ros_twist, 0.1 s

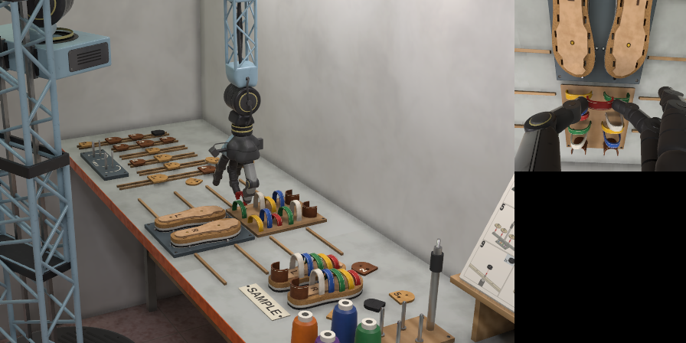R 377 -408 101, 0 0 -100, 42 91 0, 40, tips 0 -33 175, 30 105 172, 0 30 177, -30 105 171. Base. Camera -1354 -1748 1020, 75 56 -36, 60 -80 1

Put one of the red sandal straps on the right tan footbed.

twist: {linear: {x: -0.190, y: -0.062, z: -0.013}, angular: {x: 0.00, y: 0.00, z: 0.00}}
gripper: {position: 0.025}
thumb: {thumb_x: 0.000, thumb_y: 0.000, thumb_z: 0.000}
index: {index_x: 0.000, index_y: 0.000, index_z: 0.000}
middle: {middle_x: 0.000, middle_y: 0.000, middle_z: 0.000}
ring: {ring_x: 0.000, ring_y: -0.013, ring_z: 0.006}
cmd_vel: {linear: {x: 0.000, y: 0.000}, angular: {z: 0.00}}
